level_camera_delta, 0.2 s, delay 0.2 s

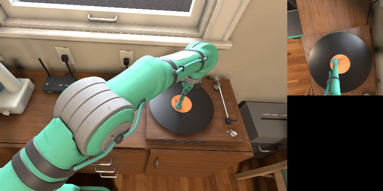R 193 670 393, 0 100 0, 2 0 100, 40. Camera 753, 4 83 56, 100 -5 0

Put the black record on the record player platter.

R488422487500500500500
